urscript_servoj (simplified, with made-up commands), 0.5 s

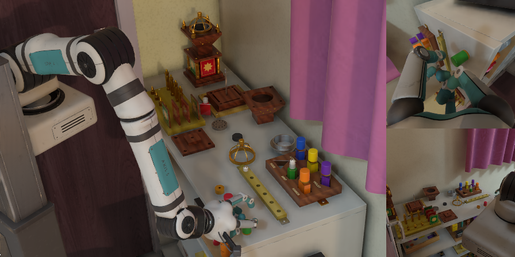R joints 89 63 99 -96 -58 -88, 279 -506 47, 85 -6 -53, -9 96 -26, 33, tips 0 -29 147, -22 7 87, -9 -14 111, -17 23 147, -39 -13 146. Torso joints 766. Base. Camera -594 -1286 1115, 57 61 -55, 69 -72 -8
servoj([1.5570, 1.1082, 1.7341, -1.6736, -1.0174, -1.5288])
rq_move(201)
set_thumb([0.000, -0.029, 0.147])
set_index([-0.022, 0.007, 0.087])
set_middle([-0.009, -0.014, 0.111])
set_ring([-0.017, 0.023, 0.147])
set_little([-0.039, -0.013, 0.146])
set_torso([0.766])
set_base([0.000, 0.000, 0.0000])

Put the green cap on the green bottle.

servoj([1.5570, 1.1775, 1.6843, -1.6598, -1.0149, -1.5532])
rq_move(198)
set_thumb([0.000, -0.029, 0.146])
set_index([-0.020, 0.007, 0.093])
set_middle([-0.012, -0.016, 0.105])
